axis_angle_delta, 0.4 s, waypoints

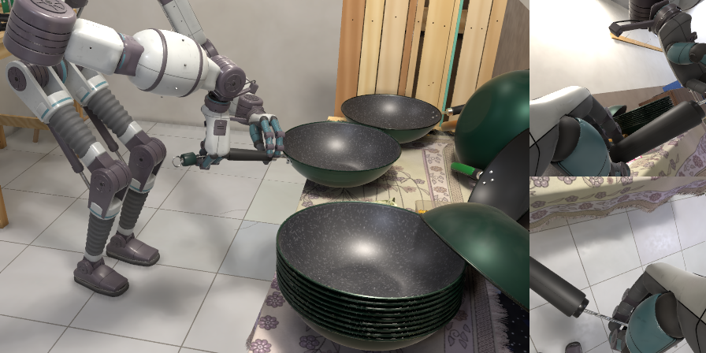R 527 -197 686, -64 34 -69, 43 -58 -69, 0, tips 22 53 150, 29 68 153, 6 68 153. L 657 -56 651, 47 -63 -62, -58 32 -75, 23, tips 21 -39 152, 30 -82 154, 6 -82 154. Base. Camera 1251 -1411 1347, -36 81 -46, 91 42 2

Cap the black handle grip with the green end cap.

right position: 0.0 0.0 0.0; thumb: 0.0 -0.4 0.1; index: 0.0 0.1 0.1; middle: 0.0 0.0 0.1
left position: 0.0 0.0 0.0; gripper: 0.8; thumb: 0.3 -1.9 -0.6; index: 0.0 1.1 -0.3; middle: 0.0 0.6 -0.2
base: 0.0 0.0 0.0
